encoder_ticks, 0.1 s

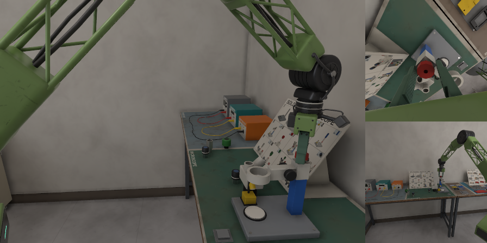R joints 13 41 88 0 51 50, 912 -192 197, 0 1 -100, -89 -45 0, 45. Torso joints 641. Base. Camera 307 -531 498, 51 81 -29, 84 -54 -2
2194,2513,3052,2053,2627,2617,45,641,0,0,2048

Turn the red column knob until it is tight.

2193,2513,3051,2053,2629,2384,45,641,0,0,2048
